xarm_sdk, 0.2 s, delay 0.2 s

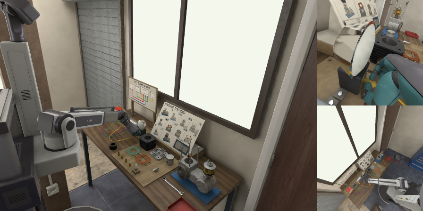R 647 289 798, 42 9 -90, 21 -98 0, 0, tips 21 37 105, 19 57 104, 7 33 70, -8 29 64, -17 31 57. Base. Camera 34 -1052 1729, 47 79 -40, 87 -50 4
arm.set_servo_cartesian([646.5, 288.5, 798.0, 179.7, -25.4, 12.3])
arm.set_gripper_position(0)
arm.move_thumb(20.8, 36.6, 105.4)
arm.move_index(19.5, 57.1, 104.1)
arm.move_middle(6.6, 32.8, 70.1)
arm.move_ring(-7.7, 28.6, 64.0)
arm.move_little(-17.0, 30.8, 56.6)
base.move(0.0, 0.0, 0.0)

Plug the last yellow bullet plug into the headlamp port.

arm.set_servo_cartesian([646.4, 288.4, 798.0, 179.7, -25.5, 12.2])
arm.move_thumb(21.0, 56.0, 88.4)
arm.move_index(21.8, 43.0, 95.5)
arm.move_middle(6.6, 32.9, 70.6)
arm.move_ring(-8.0, 28.8, 62.5)
arm.move_little(-16.6, 30.9, 57.7)
base.move(-0.1, 0.0, 0.0)
